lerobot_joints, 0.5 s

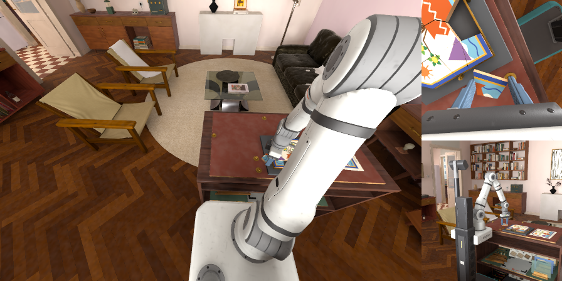R joints 21 18 136 0 26 92, 392 -129 906, 0 0 -100, -91 40 0, 60. Torso joints 505. Base. Head 3 52. Camera -1 154 1530, 62 3 -78, 5 -100 0
{"j1.pos": 21.2, "j2.pos": 17.9, "j3.pos": 135.9, "j4.pos": 0.2, "j5.pos": 26.1, "j6.pos": 92.4, "grip.pos": 55, "t1.pos": 505.0, "forward.pos": 0.0, "left.pos": 0.0, "turn_left.pos": 0.0, "pan.pos": 3.0, "tilt.pos": 51.6}

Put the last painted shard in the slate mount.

{"j1.pos": 36.1, "j2.pos": 23.0, "j3.pos": 129.1, "j4.pos": -0.7, "j5.pos": 27.9, "j6.pos": 116.4, "grip.pos": 52, "t1.pos": 505.0, "forward.pos": -0.1, "left.pos": 0.0, "turn_left.pos": 0.0, "pan.pos": 3.0, "tilt.pos": 51.5}
